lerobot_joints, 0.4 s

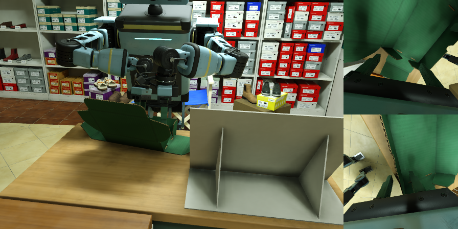R joints 106 14 -101 116 65 -89 26, 398 -18 53, 29 -7 -95, 93 -19 30, 44. L joints 100 22 -74 82 79 -99 -27, 551 109 124, 0 -2 -100, -100 -10 1, 105. Torso joints 457. Base. Camera 1448 228 494, -92 -9 -37, -11 99 2
{"right_j1.pos": 105.7, "right_j2.pos": 14.2, "right_j3.pos": -100.8, "right_j4.pos": 115.7, "right_j5.pos": 65.3, "right_j6.pos": -89.2, "right_j7.pos": 25.7, "right_grip.pos": 40, "left_j1.pos": 99.8, "left_j2.pos": 22.3, "left_j3.pos": -74.3, "left_j4.pos": 81.6, "left_j5.pos": 79.3, "left_j6.pos": -99.3, "left_j7.pos": -27.3, "left_grip.pos": 96, "t1.pos": 457.1, "forward.pos": 0.0, "left.pos": 0.0, "turn_left.pos": 0.0}

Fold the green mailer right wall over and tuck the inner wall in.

{"right_j1.pos": 104.8, "right_j2.pos": 14.2, "right_j3.pos": -101.6, "right_j4.pos": 114.7, "right_j5.pos": 64.0, "right_j6.pos": -88.4, "right_j7.pos": 25.2, "right_grip.pos": 0, "left_j1.pos": 100.1, "left_j2.pos": 20.9, "left_j3.pos": -75.1, "left_j4.pos": 81.2, "left_j5.pos": 78.7, "left_j6.pos": -99.4, "left_j7.pos": -32.4, "left_grip.pos": 96, "t1.pos": 457.2, "forward.pos": 0.0, "left.pos": 0.1, "turn_left.pos": 0.0}
